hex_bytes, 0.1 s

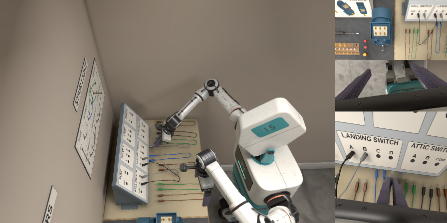R -106 1531 1024, -45 89 0, -1 -1 100, 10. L 121 1198 562, 0 100 0, -17 0 99, 128. Base. Camera 2427, -2 76 65, 100 2 0

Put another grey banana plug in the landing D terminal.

8A87DA7DE8087087E7FFF800800800800800800000800800800
